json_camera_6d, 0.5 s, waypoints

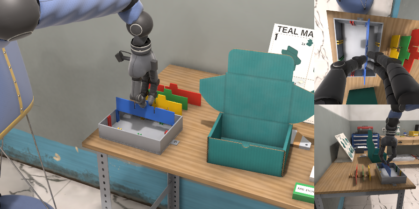R -40 -14 1636, 3 82 58, 46 -53 72, 0, tips 0 -10 176, 15 9 178, -15 9 178. Camera 924, -2 -86 -50
{"arm": {"position": [-0.040, -0.014, 1.636], "rotation": [-0.890, -0.239, 0.389, 0.455, -0.528, 0.717], "gripper": 0.000, "thumb": [0.000, -0.010, 0.176], "index": [0.015, 0.009, 0.178], "middle": [-0.015, 0.009, 0.178]}}

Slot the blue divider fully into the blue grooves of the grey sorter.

{"arm": {"position": [-0.041, 0.001, 1.646], "rotation": [-0.890, -0.229, 0.395, 0.454, -0.532, 0.715], "gripper": 0.000, "thumb": [0.000, 0.007, 0.167], "index": [0.015, -0.006, 0.170], "middle": [-0.015, -0.004, 0.172]}}
